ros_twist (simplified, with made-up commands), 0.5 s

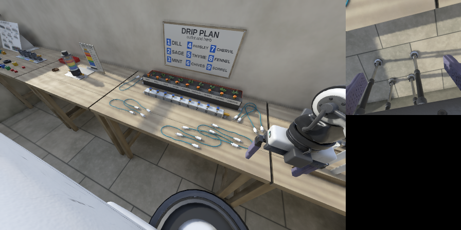R 502 -158 215, 0 0 -100, 0 -100 0, 110. Base. Head 25 46. Camera 243 33 575, 63 29 -72, 42 -91 0

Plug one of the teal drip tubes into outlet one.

twist: {linear: {x: 0.000, y: 0.000, z: 0.000}, angular: {x: 0.00, y: 0.00, z: 0.00}}
gripper: {position: 0.110}
cmd_vel: {linear: {x: 0.003, y: 0.182}, angular: {z: 0.000}}
head: {pan: 0.00, tilt: 0.00}
